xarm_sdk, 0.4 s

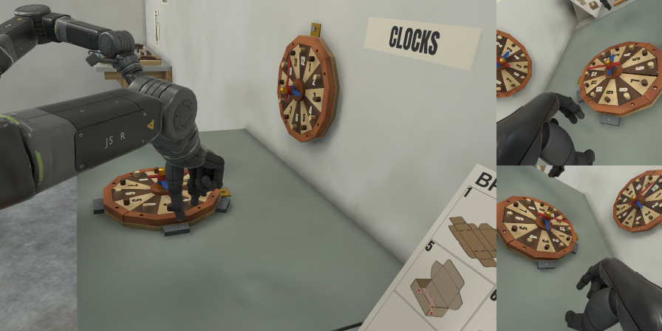R 414 -258 124, 0 0 -100, 64 77 0, 23, tips 15 20 125, 15 73 125, 7 43 74, -10 40 66, -21 39 60. L 414 201 124, 0 0 -100, -64 76 0, 51, tips 15 -14 124, 24 -79 125, 6 -80 125, -10 -40 66, -21 -39 60. Base. Camera 273 -843 455, 36 85 -39, 93 -37 5
right.set_servo_cartesian([413.6, -258.3, 124.1, -179.9, 0.1, 140.3])
right.set_gripper_position(201)
right.move_thumb(15.0, 20.4, 124.5)
right.move_index(15.2, 73.1, 125.4)
right.move_middle(6.6, 43.1, 74.2)
right.move_ring(-9.6, 40.0, 65.7)
right.move_little(-21.2, 38.8, 59.7)
left.set_servo_cartesian([414.1, 200.8, 123.6, -179.9, -0.1, -139.9])
left.set_gripper_position(448)
left.move_thumb(14.7, -14.0, 124.0)
left.move_index(23.9, -79.5, 125.4)
left.move_middle(6.0, -79.6, 125.4)
left.move_ring(-9.9, -40.4, 65.8)
left.move_little(-21.1, -39.1, 59.6)
base.move(0.0, 0.0, 0.0)

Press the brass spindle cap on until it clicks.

finish()
